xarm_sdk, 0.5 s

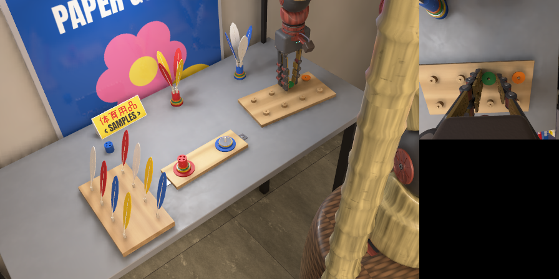R 699 -112 39, 0 0 -100, 14 -99 0, 29. Base. Camera -275 441 873, 69 -20 -70, -34 -94 -7
arm.set_servo_cartesian([698.5, -111.5, 38.7, -179.9, -0.3, 7.8])
arm.set_gripper_position(189)
base.move(0.0, 0.0, 0.0)

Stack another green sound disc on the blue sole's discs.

arm.set_servo_cartesian([679.3, -81.1, 86.5, -179.9, -0.4, 8.3])
arm.set_gripper_position(163)
base.move(0.0, 0.1, 0.0)
